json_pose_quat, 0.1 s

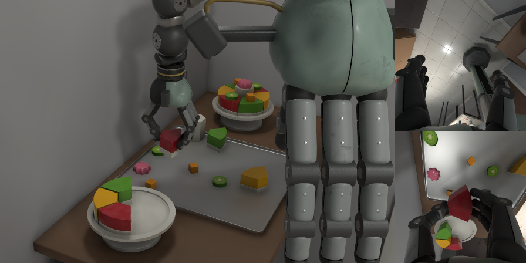R 512 -392 137, -2 0 -100, -96 27 2, 42, tips 0 -31 144, 23 27 147, 0 29 147, -23 26 146. L 430 358 515, 0 0 -100, 0 -100 0, 126, tips 0 76 145, 23 -74 147, 0 -74 147, -23 -74 147. Base. Camera 542 699 741, -7 -88 -47, -100 6 4
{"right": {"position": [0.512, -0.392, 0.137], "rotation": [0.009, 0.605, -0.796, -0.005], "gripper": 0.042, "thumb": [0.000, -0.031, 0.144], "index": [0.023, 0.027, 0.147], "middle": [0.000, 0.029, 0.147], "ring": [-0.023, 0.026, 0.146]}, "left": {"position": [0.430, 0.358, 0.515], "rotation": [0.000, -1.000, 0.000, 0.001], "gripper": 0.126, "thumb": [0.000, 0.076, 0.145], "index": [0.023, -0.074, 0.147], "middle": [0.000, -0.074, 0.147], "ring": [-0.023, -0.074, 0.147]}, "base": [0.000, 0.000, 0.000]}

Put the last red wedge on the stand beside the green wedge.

{"right": {"position": [0.527, -0.358, 0.138], "rotation": [0.010, 0.758, -0.653, -0.004], "gripper": 0.027, "thumb": [0.000, -0.028, 0.144], "index": [0.023, 0.025, 0.147], "middle": [0.000, 0.028, 0.147], "ring": [-0.023, 0.024, 0.146]}, "left": {"rotation": [0.000, -1.000, 0.001, 0.000]}}
